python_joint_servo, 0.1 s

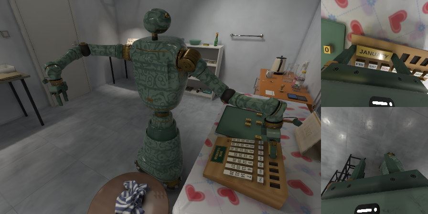R joints 110 58 -116 82 -107 88 -130, 531 -413 924, 0 0 -100, -81 -58 0, 55. L joints -20 41 64 90 76 -121 88, 157 734 851, -2 26 -97, 100 8 0, 104. Torso joints 301. Base. Camera 899 615 1369, -72 -50 -48, -57 82 -1
right.servo_j([1.924, 1.007, -2.033, 1.438, -1.870, 1.544, -2.264])
right.gripper.move(0.055)
left.servo_j([-0.346, 0.710, 1.123, 1.574, 1.326, -2.118, 1.532])
left.gripper.move(0.104)
torso.move(0.301)
base.move(0.000, 0.000, 0.000)

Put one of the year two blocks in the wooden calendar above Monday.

left.servo_j([-0.351, 0.713, 1.131, 1.585, 1.342, -2.135, 1.546])
left.gripper.move(0.110)
